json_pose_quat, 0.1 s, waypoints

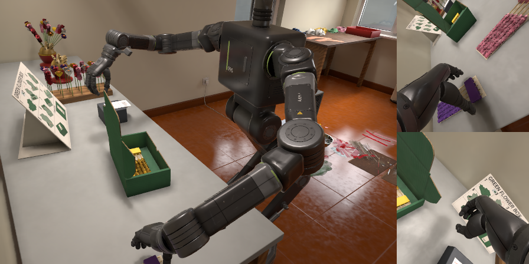R 515 -323 981, 0 0 -100, 94 35 0, 21, tips 15 29 124, 21 65 125, 4 65 125, -13 66 121, -27 68 109. L 521 397 811, 17 2 -98, -9 100 0, 93, tips 15 7 124, 21 -101 126, 4 -101 125, -13 -101 121, -27 -99 105. Base. Camera 656 831 1439, -41 -77 -50, -90 44 6
{"right": {"position": [0.515, -0.323, 0.981], "rotation": [0.002, 0.570, 0.822, -0.001], "gripper": 0.021, "thumb": [0.015, 0.029, 0.124], "index": [0.021, 0.065, 0.125], "middle": [0.004, 0.065, 0.125], "ring": [-0.013, 0.066, 0.121], "little": [-0.027, 0.068, 0.109]}, "left": {"position": [0.521, 0.397, 0.811], "rotation": [0.087, -0.044, 0.995, 0.004], "gripper": 0.093, "thumb": [0.015, 0.007, 0.124], "index": [0.021, -0.101, 0.126], "middle": [0.004, -0.101, 0.125], "ring": [-0.013, -0.101, 0.121], "little": [-0.027, -0.099, 0.105]}, "base": [0.000, 0.000, 0.000]}

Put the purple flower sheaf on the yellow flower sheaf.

{"right": {"position": [0.514, -0.323, 0.981], "rotation": [-0.001, 0.570, 0.821, 0.000], "gripper": 0.022, "middle": [0.004, 0.064, 0.124]}, "left": {"position": [0.521, 0.397, 0.785], "rotation": [0.086, -0.041, 0.995, 0.001], "gripper": 0.087, "thumb": [0.015, 0.004, 0.124], "index": [0.021, -0.099, 0.126], "middle": [0.004, -0.096, 0.125], "ring": [-0.013, -0.097, 0.121], "little": [-0.027, -0.097, 0.106]}}
